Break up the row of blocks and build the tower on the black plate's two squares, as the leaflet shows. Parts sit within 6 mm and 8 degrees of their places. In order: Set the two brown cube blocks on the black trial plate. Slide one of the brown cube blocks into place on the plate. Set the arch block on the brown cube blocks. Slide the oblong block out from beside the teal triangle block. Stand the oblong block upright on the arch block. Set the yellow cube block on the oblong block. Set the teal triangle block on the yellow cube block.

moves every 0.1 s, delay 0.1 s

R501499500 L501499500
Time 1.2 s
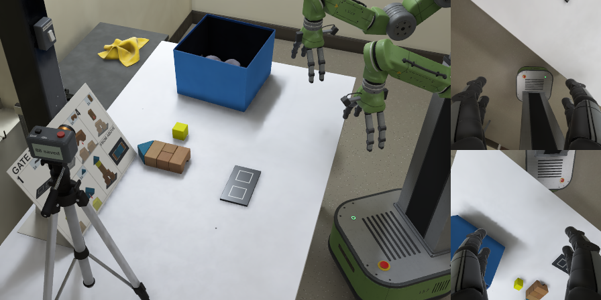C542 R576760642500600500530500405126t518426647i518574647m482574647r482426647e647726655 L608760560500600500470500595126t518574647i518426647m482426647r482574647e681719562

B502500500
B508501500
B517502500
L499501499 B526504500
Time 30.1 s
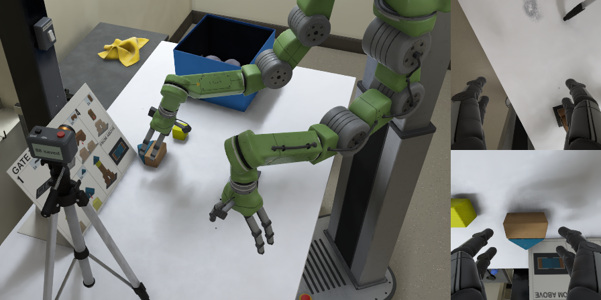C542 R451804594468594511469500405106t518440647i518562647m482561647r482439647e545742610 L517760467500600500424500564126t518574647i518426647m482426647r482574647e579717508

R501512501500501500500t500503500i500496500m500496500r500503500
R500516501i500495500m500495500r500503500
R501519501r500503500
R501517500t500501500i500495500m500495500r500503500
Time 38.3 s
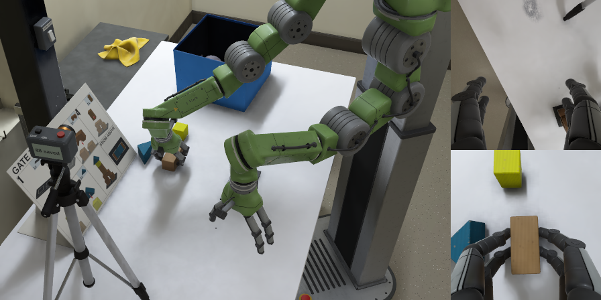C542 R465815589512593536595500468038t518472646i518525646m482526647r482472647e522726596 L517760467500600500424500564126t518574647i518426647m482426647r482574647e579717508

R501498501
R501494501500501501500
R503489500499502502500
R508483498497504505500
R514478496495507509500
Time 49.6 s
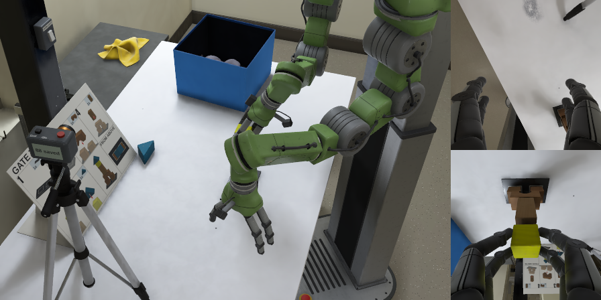C542 R522767562457589514469500405037t518473646i518527646m482527646r482473646e574739620 L517760467500600500424500564126t518574647i518426647m482426647r482574647e579717508

hold
R501499501
hold
R501501501
R501503501
R500505501
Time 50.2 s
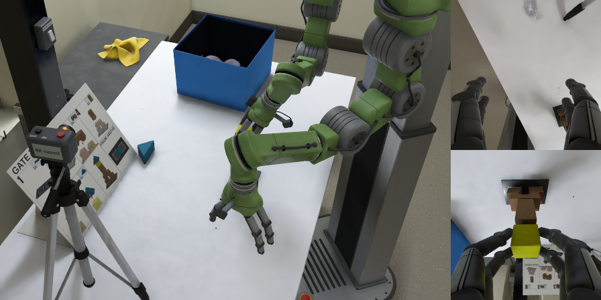C542 R522767562457589514469500405037t518473646i518527646m482527646r482473646e575739621 L517760467500600500424500564126t518574647i518426647m482426647r482574647e579717508

R500506501
R501506500
R501505500499499501500
hold
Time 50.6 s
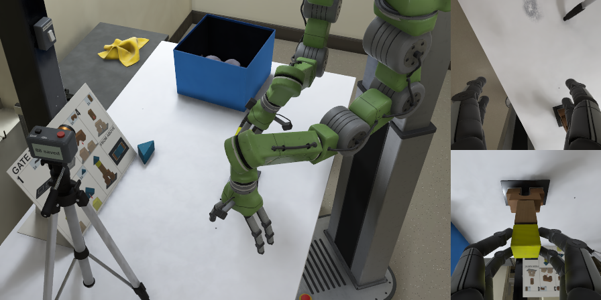C542 R522770562457589514469500405037t518473646i518527646m482527646r482473646e575740621 L517760467500600500424500564126t518574647i518426647m482426647r482574647e579717508

R501500501500500500500
hold
hold
R501501501t500509498i500487497m500487497r500513497
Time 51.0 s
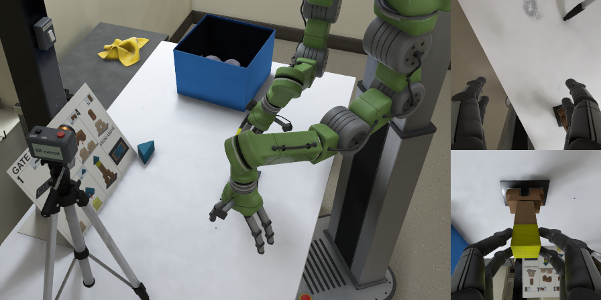C542 R522770562457589514470500405037t518473646i518527646m482527646r482473646e575741621 L517760467500600500424500564126t518574647i518426647m482426647r482574647e579717508

Rt500503499i500496499m500495499r500505499
R501500501t500499500i500501500m500501500r500499500
R500499501t500499500i500501500m500501500r500499500
R500494501t500498500i500502500m500502500r500498500
R500489501t500498500i500502500m500502500r500498500
R498481502t500495500i500505500m500506500r500494500
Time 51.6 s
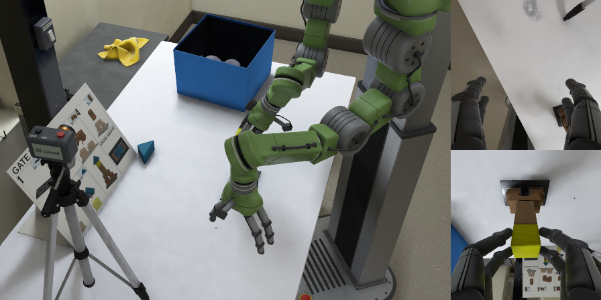C542 R521770562457589514470500405042t518471646i518529646m482529647r482471647e575741621 L517760467500600500424500564126t518574647i518426647m482426647r482574647e579717508

R494475504500500499500m500505500r500495500
R485474508499500498500
R475477512499500496500
R463484517498500494500t500499500
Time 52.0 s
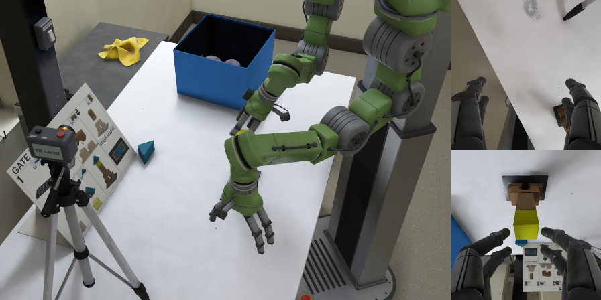C542 R517760564459590513470499405051t518467646i518534646m482534647r482466647e573736618 L517760467500600500424500564126t518574647i518426647m482426647r482574647e579717508

R455492520498501493500
R452502521498501493500e485492488 Le500501500
R453510521498500493500
R455520520497500493500
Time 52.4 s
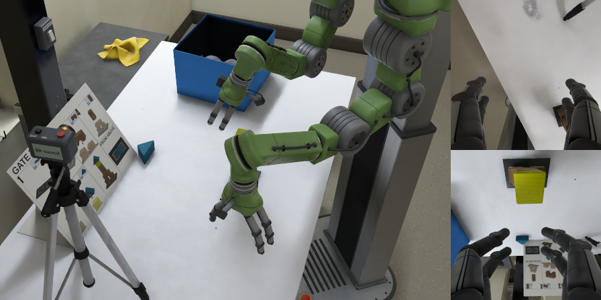C542 R501758571468594511469500405052t518466646i518534646m482534647r482466647e569734614 L517760467500600500424500564126t518574647i518426647m482426647r482574647e579717508

R457528520497500494500
R458533519498500494500
R458535519498500495500
R458536518498501495500
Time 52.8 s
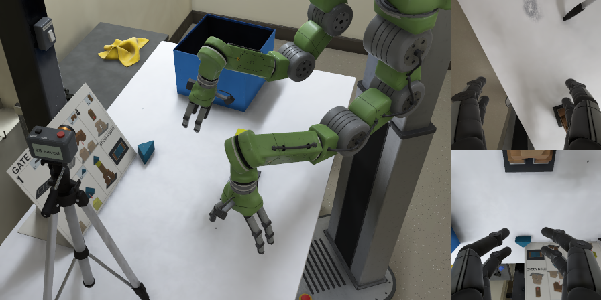C542 R483768579478597507469500405052t518466646i518534646m482534647r482466647e559736610 L517760467500600500424500564126t518574647i518426647m482426647r482574647e579717508

R459536518497501494500
R459536518497500494500
R459536518498500495500
R459536518498500495500
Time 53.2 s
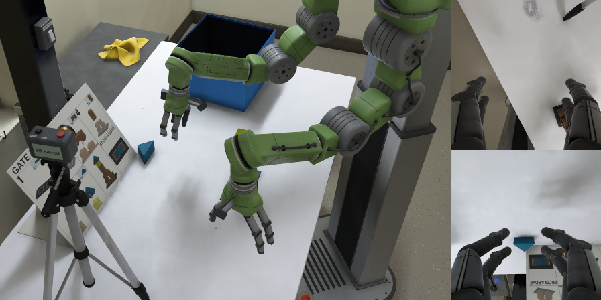C542 R466783586488599504469500405052t518466646i518534646m482534647r482466647e545736609 L517760467500600500424500564126t518574647i518426647m482426647r482574647e579717508

R460535517498500495500
R464531515498501495500
R469526513498501496500
R478519510498500498500
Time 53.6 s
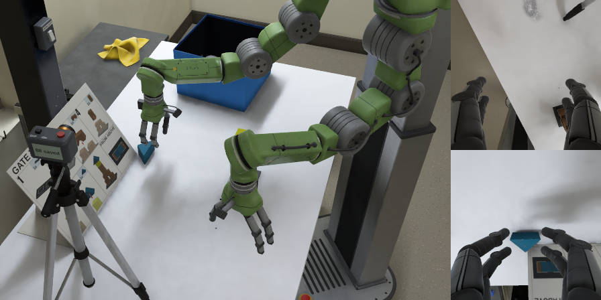C542 R450798594497600502468501405052t518466646i518534646m482534647r482466647e527730609 L517760467500600500424500564126t518574647i518426647m482426647r482574647e579717508

R487512506
R495505502500500500500
hold
R501499499
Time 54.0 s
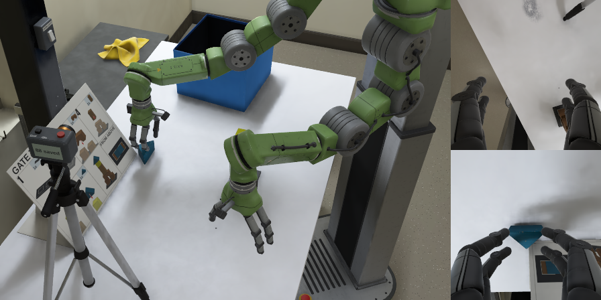C542 R443804597500600500468500405052t518466646i518534646m482534647r482466647e517724609 L517760467500600500424500564126t518574647i518426647m482426647r482574647e579717508

hold
R501500500
R501503500
R501507500
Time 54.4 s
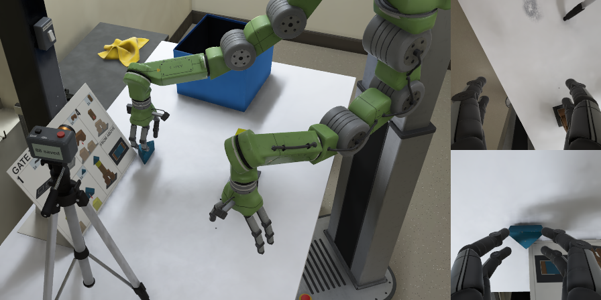C542 R443804596500600500468500405052t518466646i518534646m482534647r482466647e517724609 L517760467500600500424500564126t518574647i518426647m482426647r482574647e579717508

R502512500e497502500
R501515500499500501500
R502518500
R501516500
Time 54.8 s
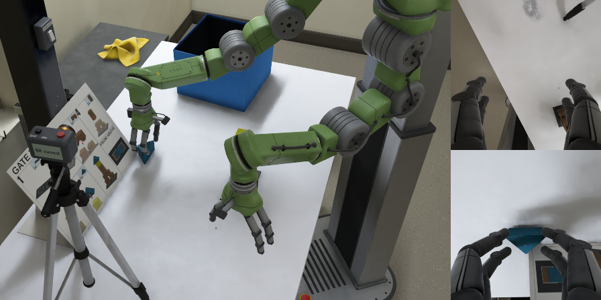C542 R443809596500600500468500405052t518466646i518534646m482534647r482466647e516725609 L517760467500600500424500565126t518574647i518426647m482426647r482574647e579718508

R501513500
R501508500
R501503501
hold
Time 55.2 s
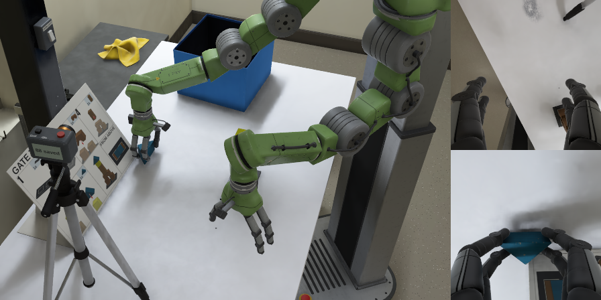C542 R443815596500600500468500405052t518466646i518534646m482534647r482466647e514723609 L517760467500600500424500564126t518574647i518426647m482426647r482574647e579718508

hold
R502499500
Rm500490500r500510500
Rm500490501r500509501
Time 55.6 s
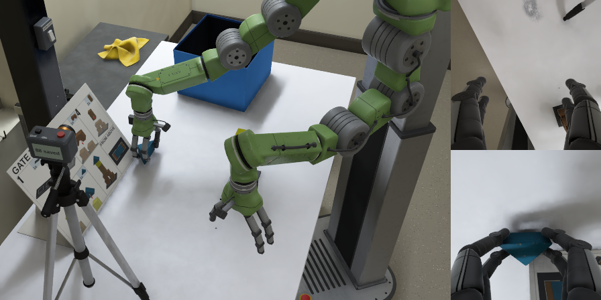C542 R443815596499600500468499405052t518466646i518534646m482534647r482466647e514723609 L517760467500600500424500564126t518574647i518426647m482426647r482574647e579718508

Rm500486498r500513498
Rm500486497r500514497
Rm500486496r500514496
Rm500485495r500514496
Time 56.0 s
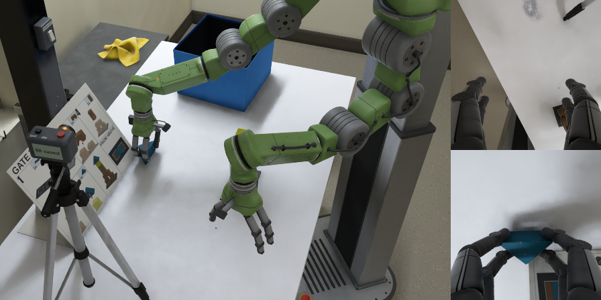C542 R443815596499600500468499405052t519466646i518534646m482522646r482477646e514723609 L517760467500600500424500564126t518574647i518426647m482426647r482574647e579718508

Rm500485495r500515495
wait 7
R502493500
R504487500501500501500
R510479499502500504500
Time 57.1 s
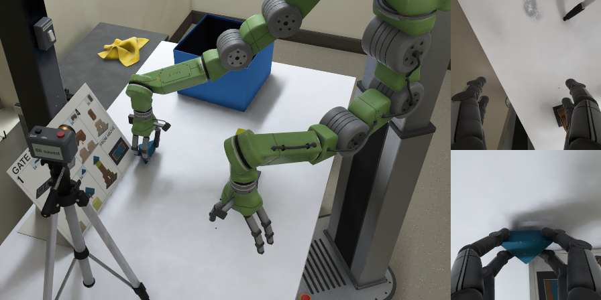C542 R443813596499600500468500405052t519466646i518534646m482521646r482478646e515724609 L517760467500600500424500564126t518574647i518426647m482426647r482574647e579718508

R517473497502500507500
R527466495503500511500
R534461493505500515500
R540459492506500518500
